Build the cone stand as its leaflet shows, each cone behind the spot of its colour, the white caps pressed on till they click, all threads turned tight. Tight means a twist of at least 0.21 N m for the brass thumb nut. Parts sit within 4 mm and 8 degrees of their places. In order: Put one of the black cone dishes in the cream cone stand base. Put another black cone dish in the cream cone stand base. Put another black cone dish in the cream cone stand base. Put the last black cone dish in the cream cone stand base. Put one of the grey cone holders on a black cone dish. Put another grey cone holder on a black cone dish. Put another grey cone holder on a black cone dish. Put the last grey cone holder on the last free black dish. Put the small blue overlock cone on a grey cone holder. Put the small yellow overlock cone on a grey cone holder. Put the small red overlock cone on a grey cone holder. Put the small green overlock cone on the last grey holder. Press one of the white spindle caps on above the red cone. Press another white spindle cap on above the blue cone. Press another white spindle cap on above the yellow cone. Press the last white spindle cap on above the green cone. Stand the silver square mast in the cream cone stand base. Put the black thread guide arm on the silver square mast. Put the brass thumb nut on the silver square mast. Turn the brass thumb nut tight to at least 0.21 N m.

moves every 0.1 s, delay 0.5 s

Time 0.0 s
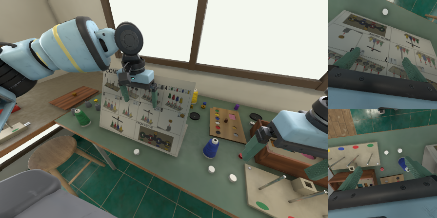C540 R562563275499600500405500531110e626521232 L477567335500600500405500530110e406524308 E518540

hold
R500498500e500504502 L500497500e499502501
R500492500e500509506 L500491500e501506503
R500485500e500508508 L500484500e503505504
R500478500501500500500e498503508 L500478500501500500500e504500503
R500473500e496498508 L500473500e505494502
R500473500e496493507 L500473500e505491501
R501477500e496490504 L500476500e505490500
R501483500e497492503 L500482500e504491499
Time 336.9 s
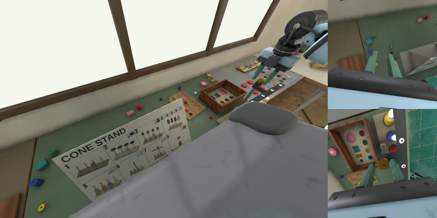C550 R612579358499600502551502414040e637537285 L384562258495587550600500509026e374537158 E470550

R500500499
R500500498
R501500498
hold
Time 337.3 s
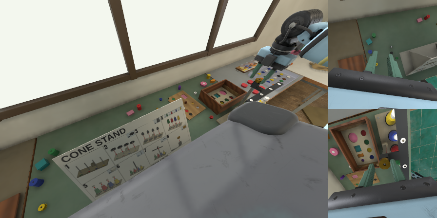C550 R611579361499600501551501414041e636537288 L384562258495587550600500509026e374538158 E470550

hold
hold
R500500499
hold
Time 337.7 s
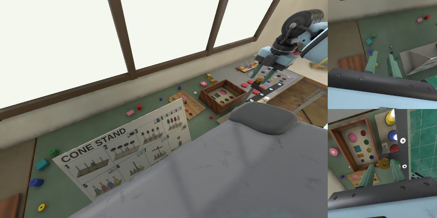C550 R611579360499600501551502414040e636537287 L384562258495587550600500509026e374537158 E470550

hold
R501500500
hold
R500500499
hold
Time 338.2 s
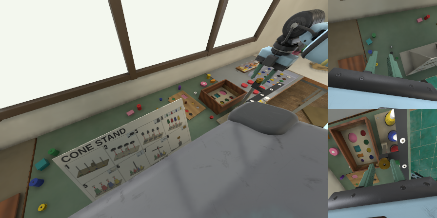C550 R611578359499600502551502414040e636537286 L384562258495587550600500509026e374537158 E470550

hold
hold
R501500499
hold
hold
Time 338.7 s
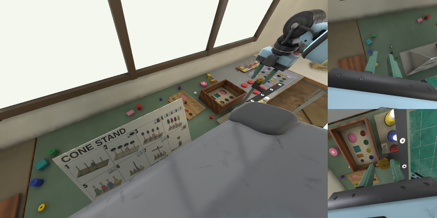C550 R611578359499600502551502414040e637537286 L384562258495587550600500509026e374537158 E470550

hold
hold
R500500499
R501500498
R502500497
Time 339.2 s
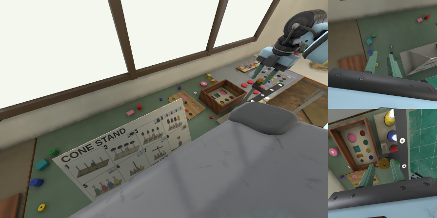C550 R612578359499600502551502414040e637537285 L384562258495587550600500509026e374537158 E470550

hold
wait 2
R500491500500500500530
R501480499
R504468497
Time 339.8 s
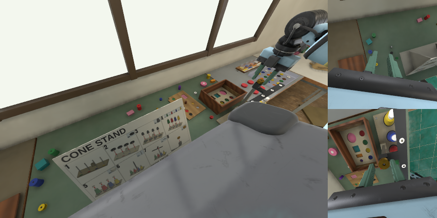C550 R612578358499600502551502414040e637537285 L384562258495587550600500509026e374537158 E470550

R509461494
R517463490
R523469486e503493491
R521477487e503489489
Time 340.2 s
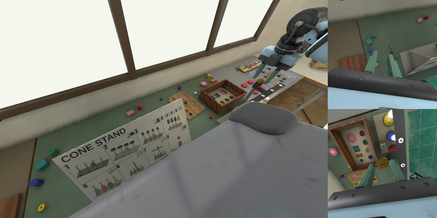C550 R612576358499600502551502414048e637536285 L384562258495587550600500509026e374538158 E470550

R515486491e502488491
R507493496
hold
R500501500
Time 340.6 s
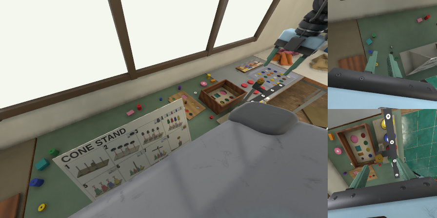C550 R618560355499600502551502414070e637536285 L384562258495587550600500509026e374537158 E470550

hold
hold
hold
hold
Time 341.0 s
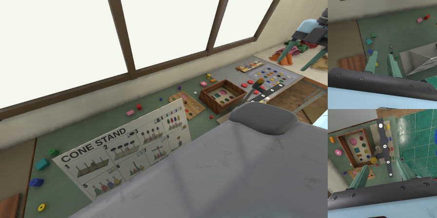C550 R623555351499600502551502414070e638532281 L384562258495586550600500509026e374537158 E470550

hold
hold
hold
hold
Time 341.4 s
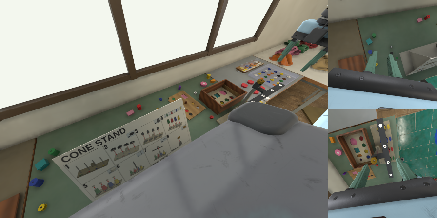C550 R623555351499600502551502414070e638532281 L384562258495587550600500509026e374537158 E470550

hold
hold
hold
hold
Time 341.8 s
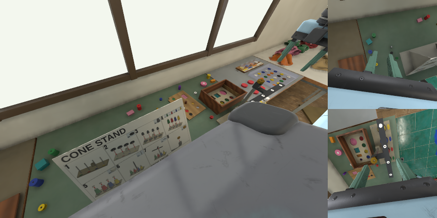C550 R623555351499600502551502414070e638532281 L384562258495587550600500509026e374537158 E470550

done
